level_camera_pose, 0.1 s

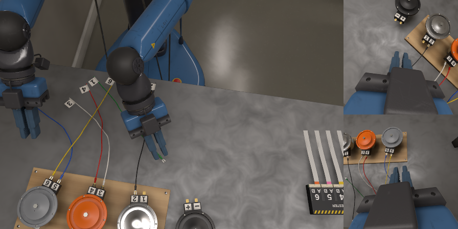R -319 656 211, -2 74 -67, -100 0 3, 12. L -30 704 177, 28 76 -59, -90 0 -43, 12. Camera 775, 0 93 36, 100 0 0
R420664303498574433400500503012 L492676294528576441410500457012

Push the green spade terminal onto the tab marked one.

L493677295529577442410500455012
